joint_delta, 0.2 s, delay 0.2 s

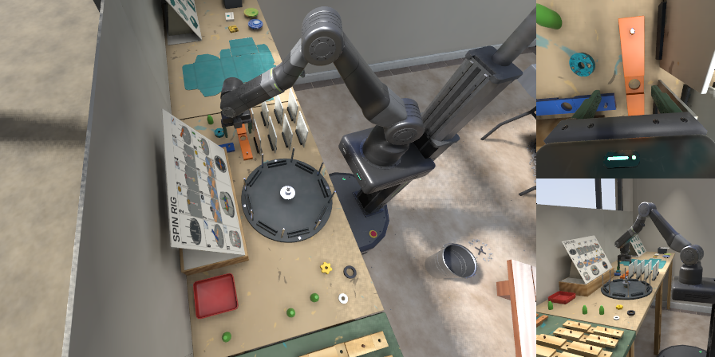R joints 23 56 71 0 53 72, 581 -286 51, 0 0 -100, -100 8 0, 91. Torso joints 522. Base. Camera 692 405 917, -17 -45 -88, -95 31 2

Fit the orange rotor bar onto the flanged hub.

R500531500500470500500 B500500500
